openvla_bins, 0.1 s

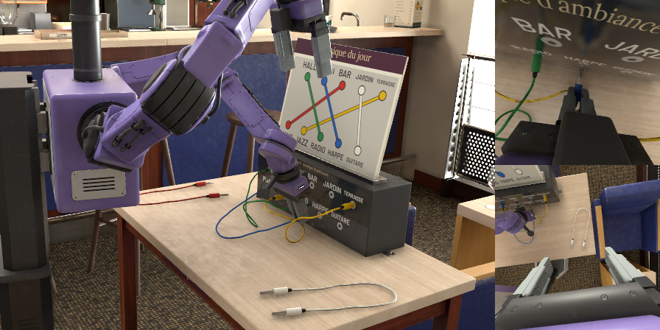R 105 -179 1131, 19 90 39, 56 23 -79, 94. L 135 129 1582, 30 82 48, 54 27 -80, 12. Base. Camera 644, 3 -95 -30

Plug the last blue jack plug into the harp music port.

128 128 128 128 128 128 255 129 128 129 127 129 128 0 128 128 128
